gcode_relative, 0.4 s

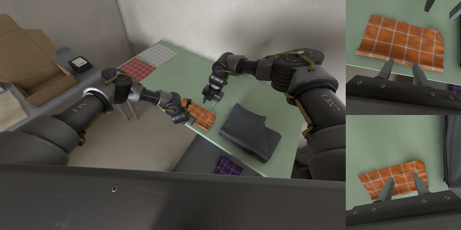R 600 -200 895, 0 0 -100, -60 -80 0, 50. L 520 -80 845, 45 -31 -84, -57 -82 0, 50. Base. Head 3 58. Camera 119 4 1512, 53 3 -85, 5 -100 0

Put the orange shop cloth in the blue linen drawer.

T1 G91 G1 X18.8 Y33.3 Z-32.7 A0.0 B-0.2 C1.1 S50.3
T2 G91 G1 X3.7 Y-2.3 Z-6.8
